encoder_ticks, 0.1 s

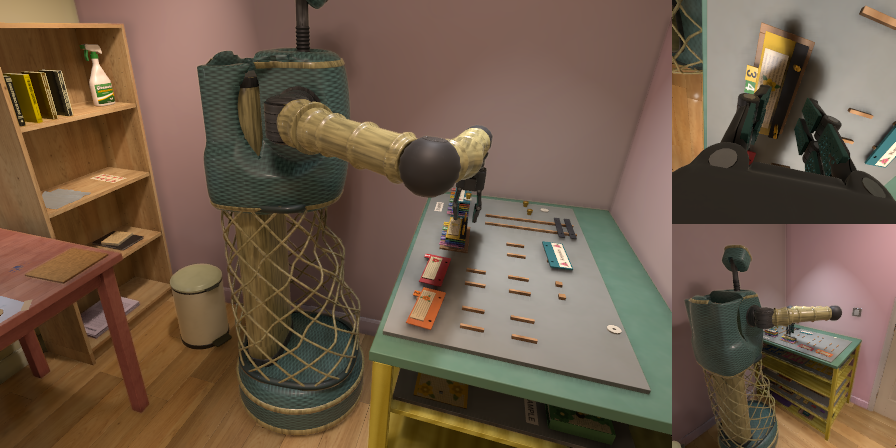R joints 90 44 83 123 -94 -84 -5, 597 -93 105, 0 0 -100, 100 -10 0, 44. Torso joints 708. Base. Camera 470 -1342 632, -20 88 -43, 97 23 0
3071,2547,2990,3445,977,1095,1988,44,708,0,0,2048

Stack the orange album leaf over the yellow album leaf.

3094,2587,2998,3467,1003,1082,1973,44,704,0,0,2048
